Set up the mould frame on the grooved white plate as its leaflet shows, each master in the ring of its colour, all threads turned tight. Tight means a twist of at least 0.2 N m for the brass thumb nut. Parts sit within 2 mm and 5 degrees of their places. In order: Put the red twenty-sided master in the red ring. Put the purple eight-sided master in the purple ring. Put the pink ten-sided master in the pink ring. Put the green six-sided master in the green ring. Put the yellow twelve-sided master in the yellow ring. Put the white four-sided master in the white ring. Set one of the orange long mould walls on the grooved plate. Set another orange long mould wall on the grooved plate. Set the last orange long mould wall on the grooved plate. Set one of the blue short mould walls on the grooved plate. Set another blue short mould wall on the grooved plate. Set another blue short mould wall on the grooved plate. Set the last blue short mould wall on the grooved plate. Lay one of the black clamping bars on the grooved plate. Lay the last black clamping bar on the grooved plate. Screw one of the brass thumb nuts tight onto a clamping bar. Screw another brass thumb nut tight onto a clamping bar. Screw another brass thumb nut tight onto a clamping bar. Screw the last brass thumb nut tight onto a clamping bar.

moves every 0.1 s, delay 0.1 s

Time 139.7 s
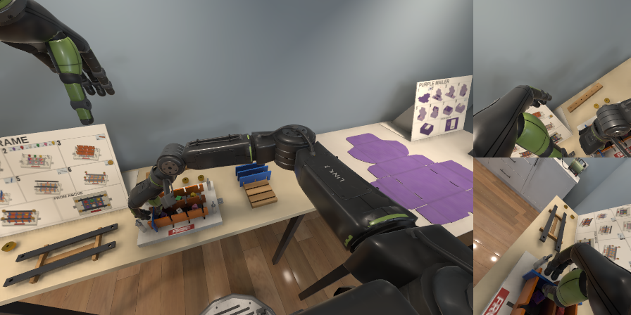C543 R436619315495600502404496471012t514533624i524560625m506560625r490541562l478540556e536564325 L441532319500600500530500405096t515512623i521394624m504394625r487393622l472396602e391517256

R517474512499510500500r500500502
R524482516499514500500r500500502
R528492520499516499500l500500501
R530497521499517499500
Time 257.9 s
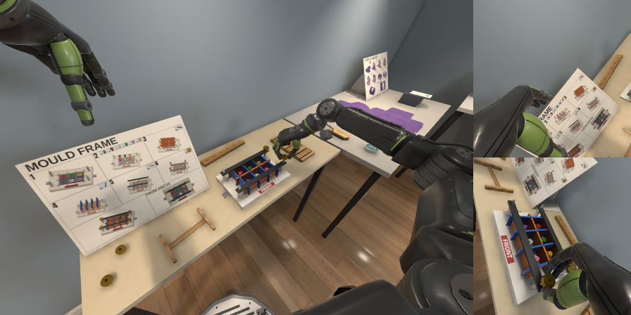C543 R549611371501600500403501523019t514529625i525563626m506563625r490543556l478542551e609564303 L440532319500600500530500405096t515512623i521394624m504394625r487393622l472396602e391518256

R499502499
R500502499
R500502499
R499502499
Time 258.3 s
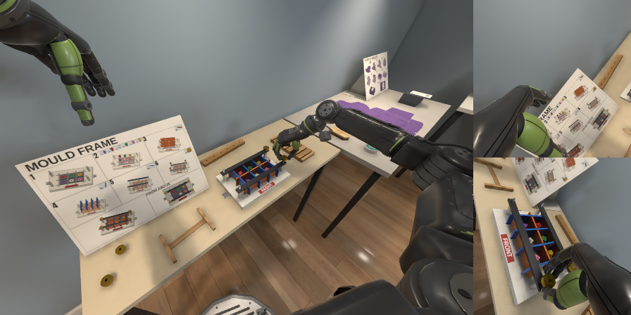C543 R549612372501600500403501523019t514529625i525563626m506563625r490543556l478542551e609564304 L440532319500600500530500405096t515512623i521394624m504394625r487393622l472396602e391518256

R499502499
R499501499
hold
hold
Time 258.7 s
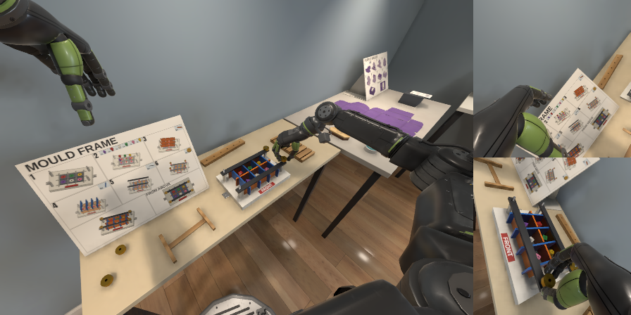C543 R549613372501600500403501523019t514529625i525563626m506563625r490543556l478542551e609565304 L440532319500600500530500405096t515512623i521394624m504394625r487393622l472396602e391518256

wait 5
R499500498
R499502498e500496501
R499503499e500498500
R499502499500503500500t502510497i498493498r500500501
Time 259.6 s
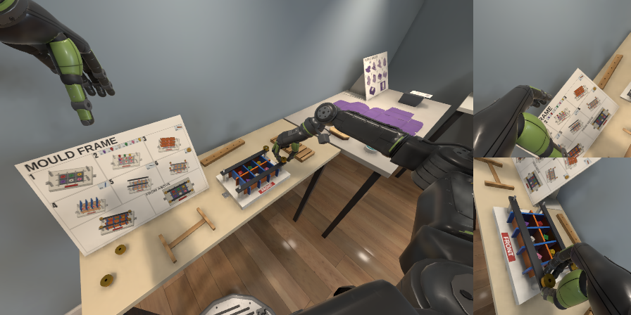C543 R549614371501600500403501523019t514528625i525562626m506563625r490543556l478542551e609564304 L440532319500600500530500405096t515512623i521394624m504394625r487393622l472396602e391517256

R499501499500517500500
R499499499501533500500t503512497
R500499499501539500500
R500499499501538500500
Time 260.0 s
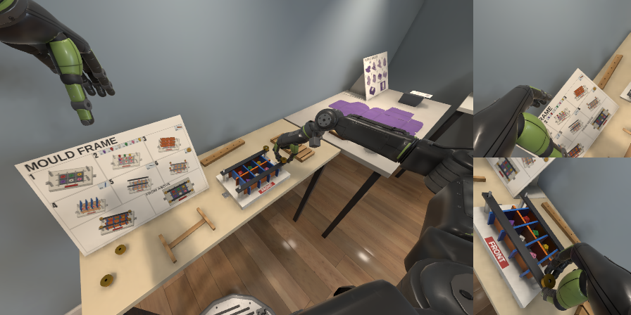C543 R549615372501600500416501554019t514528625i524562626m506562625r490543557l478542551e612563300 L440532319500600500530500405096t515512623i521394624m504394625r487393622l472396602e391517256

R499498499501537500500t503513497m500497499r500500499
R499499499500538500500t503514496i499493497m500496498
R499499499500539500500e496507504
R499498499501541500500i499492498
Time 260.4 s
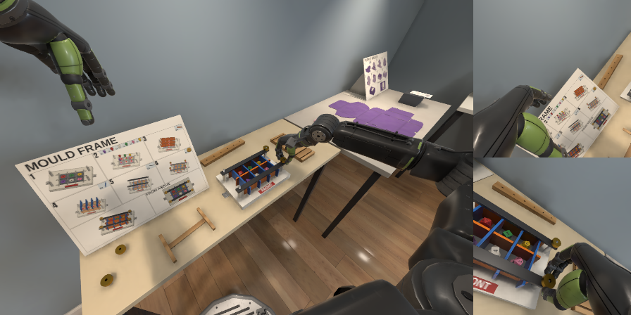C543 R549615372501600500458500591019t515528625i524562625m506563625r490543556l478542551e615562297 L440532320500600500530500405096t515512623i521394624m504394625r487393622l472396602e391517256

R498498499501546500500
R498498499501546500500
R498498499501528499500
R499498499500510499500
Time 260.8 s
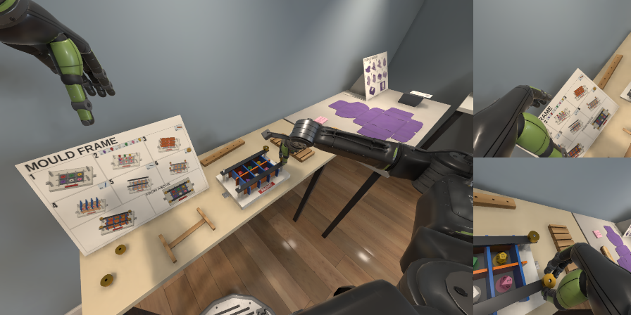C543 R549615371500600501520499598019t514529624i524562626m506563625r490543556l478542551e609566303 L440532320500600500530500405096t515512623i521394624m504394625r487393622l472396602e391518256

hold
hold
R499498499499500500500t503510498i499495498m500496499
R499498498499500501500t501503500i500498500m500499500
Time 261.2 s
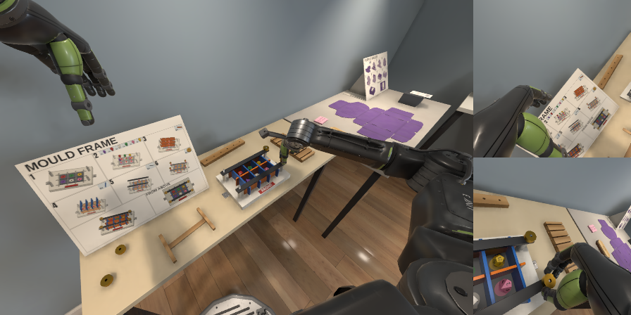C543 R549615371500600501524499597019t514528624i524562626m506563625r490543556l478542551e608566305 L440532319500600500530500405096t515512623i521394624m504394625r487393622l472396602e391517256

Rt500499500i500501500m500501500
R499498500t500497500i500503500m500503500
R496498508t500495499i500506499m500505499r500500501
R494498517t501491500i499512500m500510500r500498503l500499501
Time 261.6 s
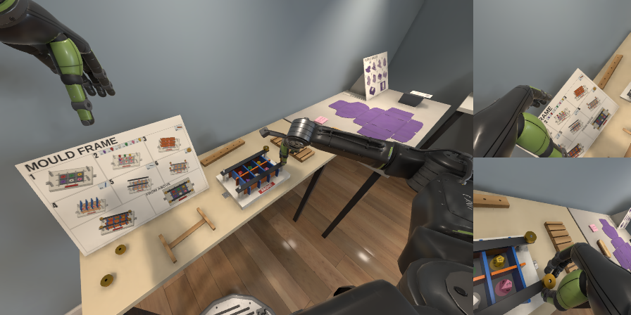C543 R549615372500600500523500597025t513525625i525564626m506566625r490543556l478542551e608566305 L441532319500600500530500405096t515512623i521394624m504394625r487393622l472396602e391517256

R496499518t502493499i499509500m500507500r500498506l500498505
R499499515i499504500r500499504l500499504
R502499512500500500500r500500503l501499506
R507498510t500507499r500500502
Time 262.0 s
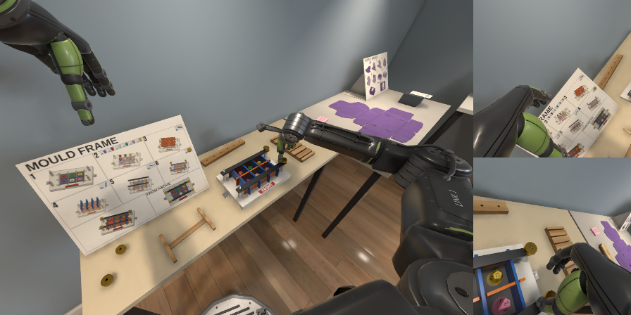C543 R547615379499600500523501597047t516511624i524574626m506574625r490541561l478540555e604567308 L440532320500600500530500405096t515512623i521394624m504394625r487393622l472396602e391518256

R511498506t499508500r500500502l501499504
R514499502t497509500r500500502l500500502
R515500497t494508500r500500502l500500501
R514500492t491505499r500500502
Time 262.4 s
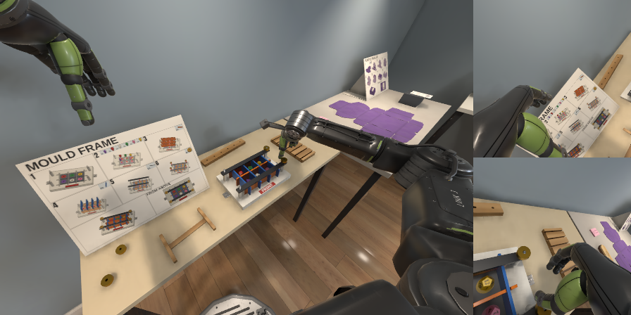C543 R551614382499600500524500597038t523520624i524574626m506574625r490541564l479539559e604567308 L441532319500600500530500405096t515512623i521394624m504394625r487393622l472396602e391517256

R510501488t489500500
R505501485t491495500r500500501
R499500484t492491501
R493499486t496488502
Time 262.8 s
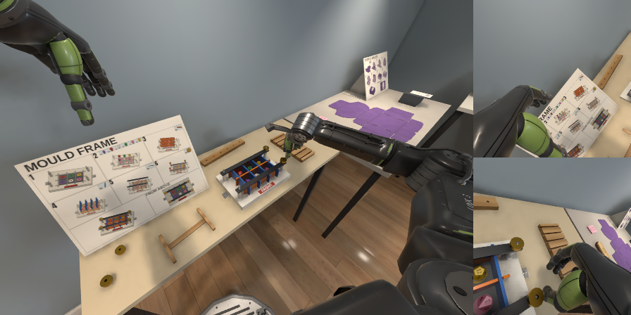C543 R554615378499600500524500597029t512529622i524574626m506574625r490541566l479539559e607566304 L441532319500600500530500405096t515512623i521394624m504394625r487393622l472396602e390517255

R488500490t500488502
R486501494t504489502
R486501499t507491502
R487500504t509496501
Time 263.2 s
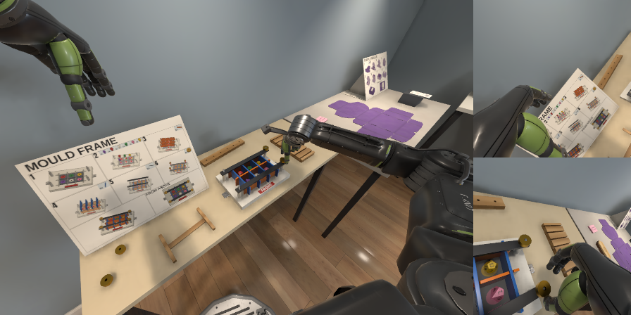C543 R550615375500600500523500597043t506515624i524574626m506574625r490541566l479539559e607567305 L440532320500600500530500405096t515512623i521394624m504394625r487393622l472396602e390518256

R491499508t509502501
R497499510t506504500
R502499510t503506500
R507499509t501506499
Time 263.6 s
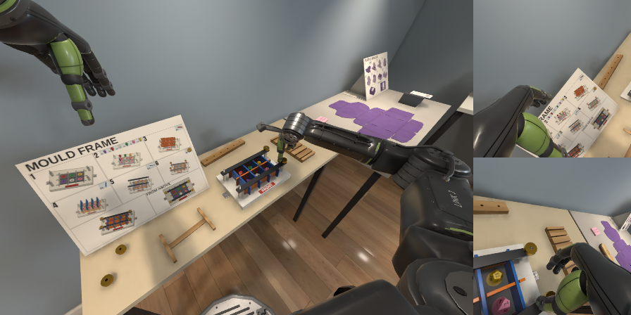C543 R547615379500600499523501597046t518513625i524574626m506574625r490541566l479539559e604568308 L441532320500600500530500405096t515512623i521394624m504394625r487393622l472396602e391518256

R510499506t498507499
R512499502t496505499
R514499497t494505499
R514499493t491503500
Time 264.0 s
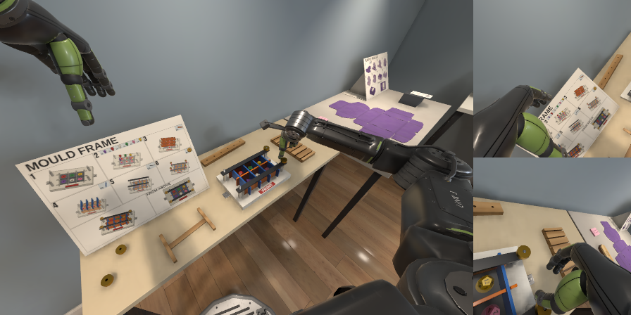C543 R551615382499600500524501597038t523521624i524574626m506574625r490541566l479539559e604568308 L441532319500600500530500405096t515512623i521394624m504394625r487393622l472396602e391517255

R510500488t489499500
R504500485t491495501
R498501484t492490501
R492500486t496488502
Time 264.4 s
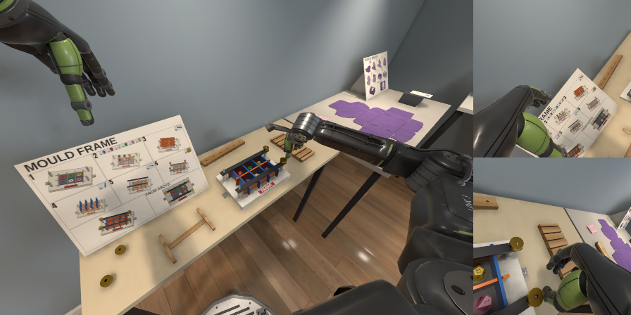C543 R554615378499600500524500597030t512529623i524574626m506574625r490541566l479539559e607567304 L441532319500600500530500405096t515512623i521394624m504394625r487393622l472396602e390517255

R488500490t500488502
R485500494t504489501
R485500499t507493501
R487499504t509497500
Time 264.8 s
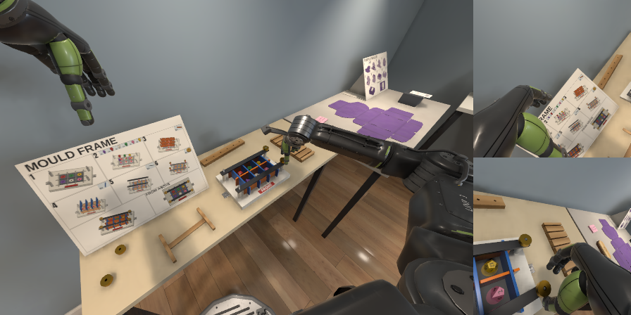C543 R550615375500600500523500597044t508514624i524574626m506574625r490541566l479539559e607568305 L440532320500600500530500405096t515512623i521394624m504394625r487393622l472396602e390518256

R492499508t506502500
R497499511t504504500
R502499510t502505500e496497504
R507498509t500507500
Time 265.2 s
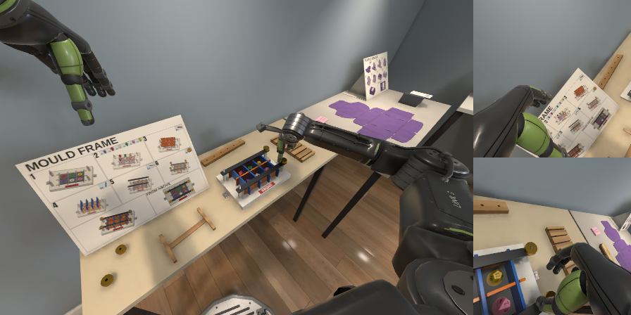C543 R547615379499600499523501597045t518513625i524574626m506574625r490541566l479539559e603569308 L441532320500600500530500405096t515512623i521394624m504394625r487393622l472396602e391517256

R510499506t498506500
R512499502t496507500
R514499497t493506499
R514500493t491504499
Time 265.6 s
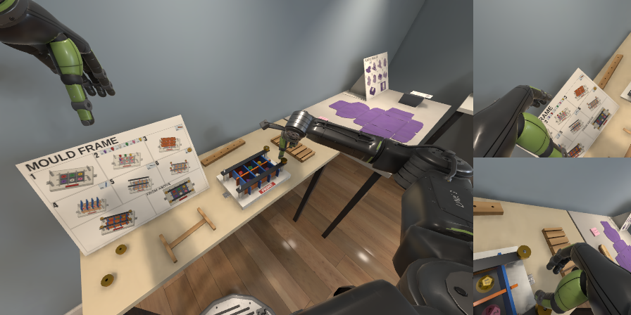C543 R551615382499600500524501597038t523521625i524574626m506574625r490541566l479539559e604567308 L441532319500600500530500405096t515512623i521394624m504394625r487393622l472396602e391517256

R510500488t489499500
R504500485t491494500
R498500485t493490501
R492499486t496488501
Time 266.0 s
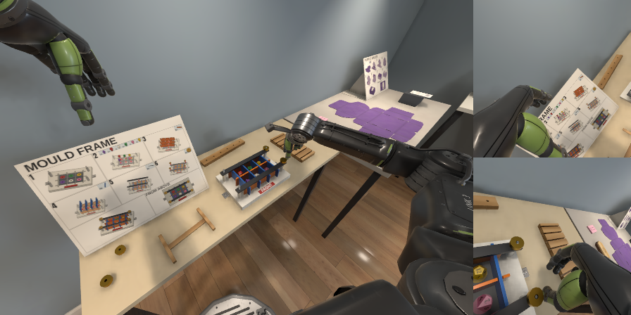C543 R554615378499600500524500597030t512529623i524574626m506574625r490541566l479539559e607567304 L441532319500600500530500405096t515512623i521394624m504394625r487393622l472396602e390517255

R488500490t500488502
R486500493t503489502
R488500489t507493501
R492499486t508498501
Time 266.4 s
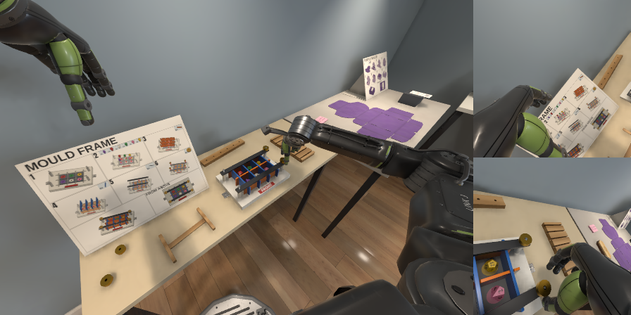C543 R550615375499600500523500597043t509515624i524574626m506574625r490541566l479539559e607567305 L440532319500600500530500405096t515512623i521394624m504394625r487393622l472396602e391518256

R497499490t504504500
Rt502506500
R500499498
hold
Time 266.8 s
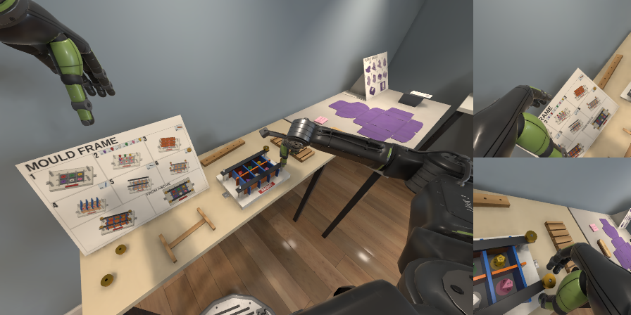C543 R549615371500600500523500597040t515518625i524574626m506574625r490541566l479539559e608567304 L440532319500600500530500405096t515512623i521394624m504394625r487393622l472396602e391517256

R499499500
R497499509
R495498517
R495498518
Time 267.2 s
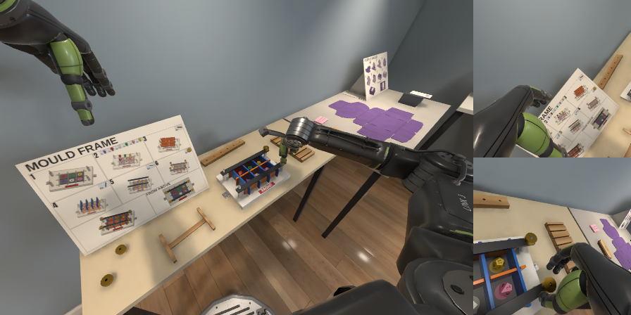C543 R548616374499600499523501597039t515519625i524574626m506574625r490541566l479539559e607568305 L441532320500600500530500405096t515512623i521394624m504394625r487393622l472396602e391517256

R498498514
R503499512t500507499
R507499510t498508499
R511499507t497509499
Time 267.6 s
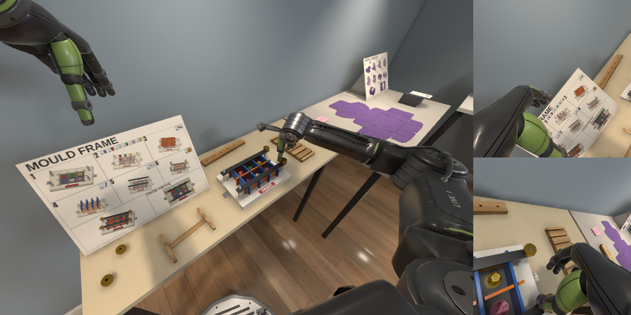C543 R548615381499600499523501597042t518516625i524574626m506574625r490541566l479539559e603569308 L441532320500600500530500405096t515512623i521394624m504394625r487393622l472396602e391517256

R514499502t495507499
R515500496t494504499
R512499492t493500500
R507499488t496497500e509494493
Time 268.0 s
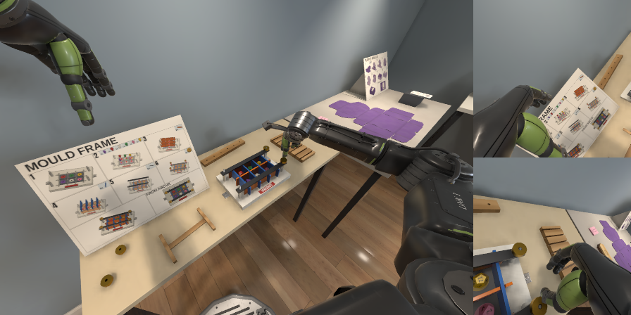C543 R553615381499600500524500597031t515527623i524574626m506574625r490541566l479539559e605568307 L441532319500600500530500405096t515512623i521394624m504394625r487393622l472396602e391517255

R502500486t497494501e507496494
R497499487t500493501
R493499488t501492501
R488499491t503491501
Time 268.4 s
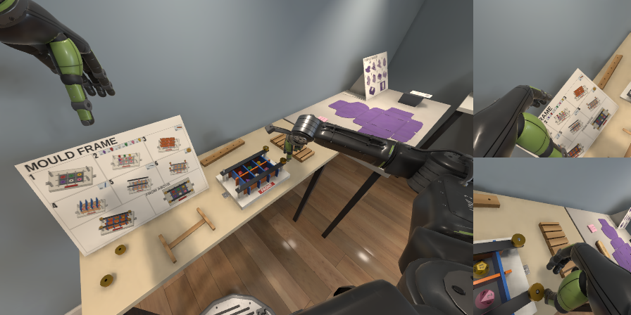C543 R554615376500600500524500597032t510526623i524574626m506574625r490541566l479539559e608567304 L440532319500600500530500405096t515512623i521394624m504394625r487393622l472396602e390517256

R485499495t505492501
R485499500t508494501
R487499506t509499501
R491498510t508503501
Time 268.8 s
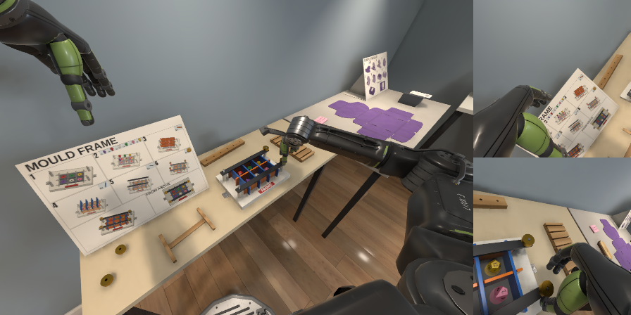C543 R549616376500600499523501597045t512513624i524574626m506574625r490541566l479539559e606568306 L440532320500600500530500405096t515512623i521394624m504394625r487393622l472396602e391518256

R497498512t505505500
R502499511t502507500
R506499509t499506500
R510498506
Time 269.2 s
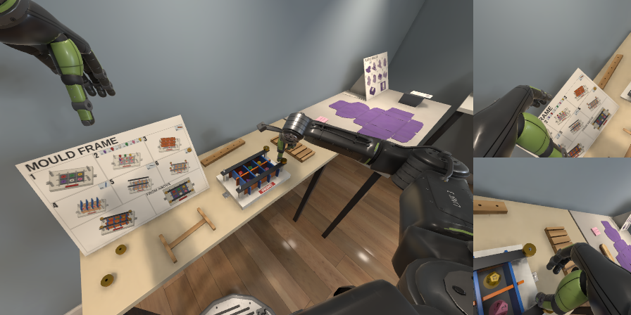C543 R548616380499600499523501597041t521517625i524574626m506574625r490541566l479539559e603568308 L441532319500600500530500405096t515512623i521394624m504394625r487393622l472396602e391518256

R512499502t495504499
R512500497t494502499
R511500492t492500499
R508500488t492497500
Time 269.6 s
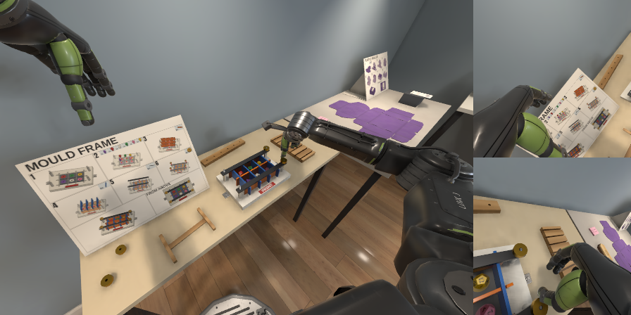C543 R552615381499600500524500597032t520526624i524574626m506574625r490541566l479539559e605568307 L441532319500600500530500405096t515512623i521394624m504394625r487393622l472396602e391517255

R504500485t493493501
R498500485t494490501
R492500486t497488502
R488500490t501488502
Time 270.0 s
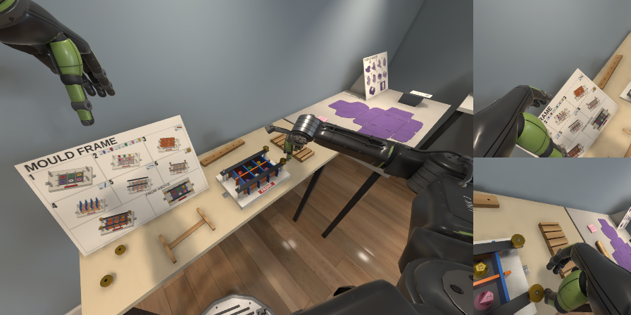C543 R554615377500600500524500597033t510526623i524574626m506574625r490541566l479539559e608567304 L441532319500600500530500405096t515512623i521394624m504394625r487393622l472396602e390517255

R486500494t504490501
R489499497t507495501
R495499498t508499500
Rt505502500
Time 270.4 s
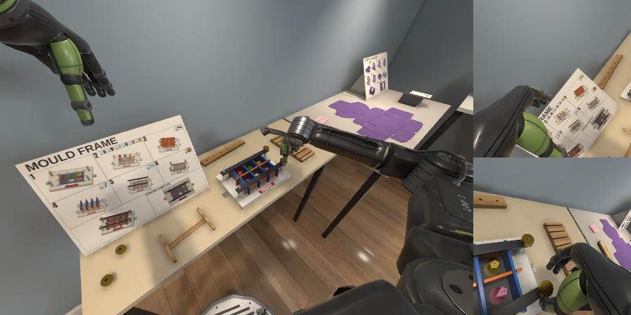C543 R550616375500600500523501597045t512514625i524574626m506574625r490541566l479539559e607568305 L440532320500600500530500405096t515512623i521394624m504394625r487393622l472396602e391518256

Rt504504500
R499499499t503505500
R495499502t502506500
R491499506t502507500e492498508
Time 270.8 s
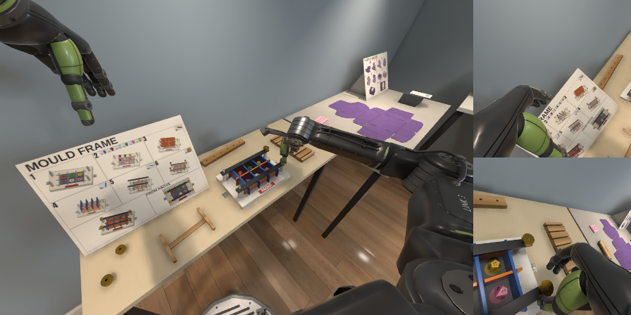C543 R550616375499600499523501597044t515514625i524574626m506574625r490541566l479539559e607568305 L440532320500600500530500405096t515512623i521394624m504394625r487393622l472396602e391518256

R492498510t502508500
R497498512t500508499
R503498511t499509499
R507499509
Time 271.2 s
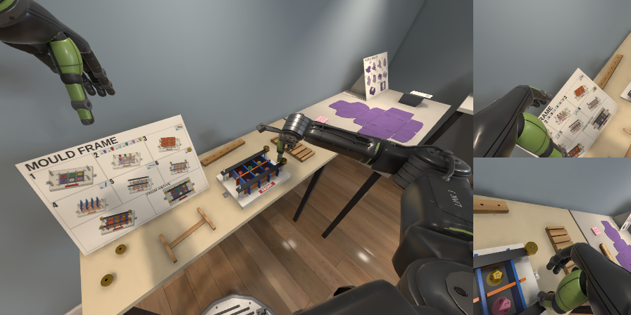C543 R547616379500600499523501597037t518521625i524574626m506574625r490541566l479539559e604568308 L441532320500600500530500405096t515512623i521394624m504394625r487393622l472396602e391517256

R510499506t497503499
R512499502t495501500
R512499496t496498500
R511499492t495496500
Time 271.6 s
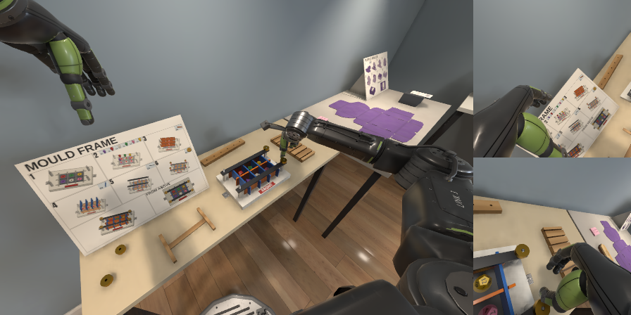C543 R551615382499600500524501597032t517526624i524574626m506574625r490541566l479539559e604567308 L441532319500600500530500405096t515512623i521394624m504394625r487393622l472396602e391517255

R506499489t496494500
R502500486t496492501
R497500485t498490501
R492499487t500489502
